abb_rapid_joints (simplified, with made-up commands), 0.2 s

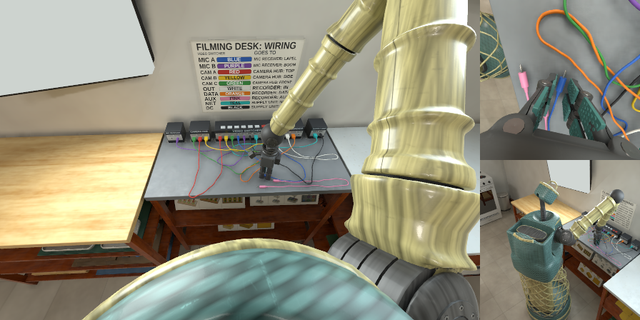R joints 135 31 1 127 -80 -22 9, 543 -347 23, 0 0 -100, 75 -67 0, 22. Torso joints 657. Base. Head -24 49. Camera 122 -32 702, 60 -27 -75, -40 -92 0
MoveAbsJ [135.2,30.7,1.1,127.1,-79.6,-22.3,8.6], v10, fine, tool0;
g_MoveTo 22.1;
Set_torso [656.6];
Set_base [0.0,0.0,0.0];
Set_head [-23.8,48.8];

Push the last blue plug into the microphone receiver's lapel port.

MoveAbsJ [135.0,30.6,0.4,127.2,-80.5,-21.7,9.2], v40, fine, tool0;
Set_base [0.1,0.0,0.0];
